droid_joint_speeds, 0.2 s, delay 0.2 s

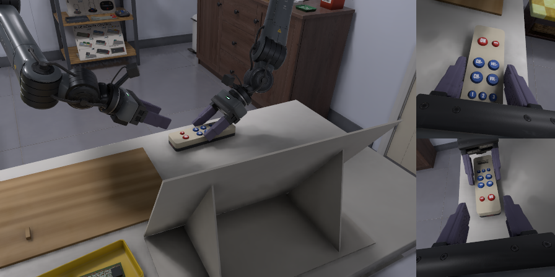R joints -39 1 14 109 -70 -19 163, 208 -99 864, 34 77 -55, 92 -40 0, 54. L joints 53 28 -124 80 -10 27 -153, 258 19 791, -34 -76 -56, -91 41 0, 60. Torso joints 558. Base. Camera 763 -655 1316, -49 68 -55, 80 60 3

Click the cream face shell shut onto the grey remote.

[0.00, 0.00, 0.00, 0.00, 0.00, 0.00, 0.00, 0.43, 0.05, 0.05, 0.00, 0.12, -0.02, -0.04, 0.02, 0.21, 0.000, 0.000, 0.000, 0.00]
